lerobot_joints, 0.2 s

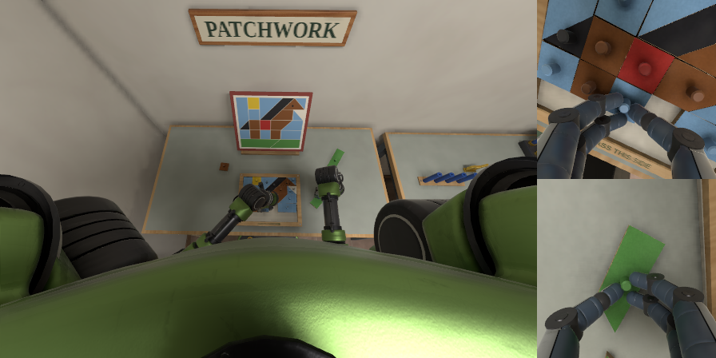R joints 2 -20 114 -33 -100 -82, 320 -272 827, 3 12 -99, 25 96 12, 4, tips 0 -12 145, 12 12 147, -12 7 146. L joints -44 -21 116 16 -66 149, 271 6 837, -3 12 -99, 29 -95 -12, 2, tips 0 10 145, 12 -12 147, -12 -6 145. Torso joints 695. Base. Head -2 69. Camera 87 -2 1674, 36 -1 -93, -4 -100 0
{"right_j1.pos": 2.2, "right_j2.pos": -20.2, "right_j3.pos": 114.0, "right_j4.pos": -32.8, "right_j5.pos": -99.8, "right_j6.pos": -81.8, "right_grip.pos": 3, "right_thumb_x.pos": 0.0, "right_thumb_y.pos": -11.9, "right_thumb_z.pos": 144.7, "right_index_x.pos": 11.5, "right_index_y.pos": 11.7, "right_index_z.pos": 146.8, "right_middle_x.pos": -11.5, "right_middle_y.pos": 6.7, "right_middle_z.pos": 146.2, "left_j1.pos": -44.5, "left_j2.pos": -20.7, "left_j3.pos": 116.1, "left_j4.pos": 16.4, "left_j5.pos": -66.3, "left_j6.pos": 148.5, "left_grip.pos": 2, "left_thumb_x.pos": 0.0, "left_thumb_y.pos": 10.1, "left_thumb_z.pos": 145.3, "left_index_x.pos": 11.5, "left_index_y.pos": -12.2, "left_index_z.pos": 146.8, "left_middle_x.pos": -11.5, "left_middle_y.pos": -5.8, "left_middle_z.pos": 145.3, "t1.pos": 694.6, "forward.pos": 0.0, "left.pos": 0.0, "turn_left.pos": 0.0, "pan.pos": -2.1, "tilt.pos": 68.7}

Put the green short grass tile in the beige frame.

{"right_j1.pos": 2.2, "right_j2.pos": -20.2, "right_j3.pos": 114.4, "right_j4.pos": -32.7, "right_j5.pos": -100.0, "right_j6.pos": -82.0, "right_grip.pos": 0, "right_thumb_x.pos": 0.0, "right_thumb_y.pos": -8.1, "right_thumb_z.pos": 143.7, "right_index_x.pos": 11.5, "right_index_y.pos": 7.1, "right_index_z.pos": 145.8, "right_middle_x.pos": -11.5, "right_middle_y.pos": 5.5, "right_middle_z.pos": 145.3, "left_j1.pos": -44.4, "left_j2.pos": -20.6, "left_j3.pos": 115.9, "left_j4.pos": 16.4, "left_j5.pos": -66.3, "left_j6.pos": 148.4, "left_grip.pos": 0, "left_thumb_x.pos": 0.0, "left_thumb_y.pos": 7.5, "left_thumb_z.pos": 144.3, "left_index_x.pos": 11.5, "left_index_y.pos": -8.8, "left_index_z.pos": 145.3, "left_middle_x.pos": -11.5, "left_middle_y.pos": -6.0, "left_middle_z.pos": 145.3, "t1.pos": 694.5, "forward.pos": 0.1, "left.pos": 0.0, "turn_left.pos": 0.0, "pan.pos": -2.1, "tilt.pos": 68.7}
